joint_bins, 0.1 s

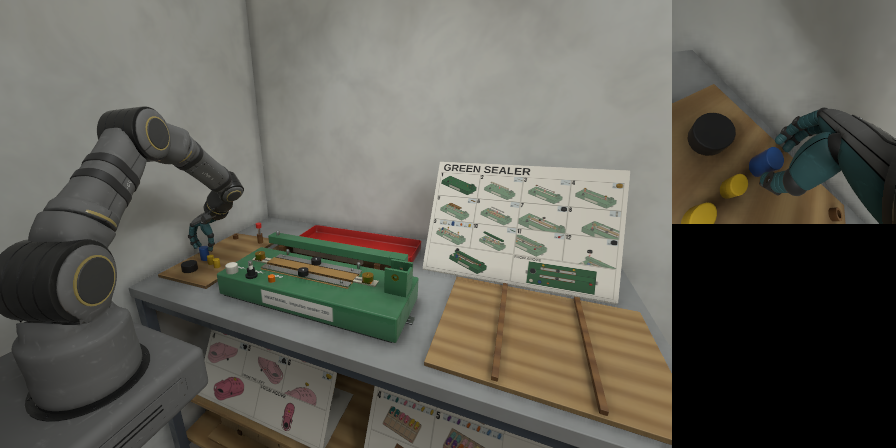R joints -21 45 -6 81 55 55 -106, 506 254 51, 0 5 -100, 0 100 5, 37, tips 12 15 104, 20 64 105, 5 64 105. Torso joints 557. Base. Camera -125 -499 437, 84 43 -34, 44 -90 -3

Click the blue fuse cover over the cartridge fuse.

128 128 128 128 128 128 128 116 128 128 128 128 128 128 128 128 128 128 128 128 128
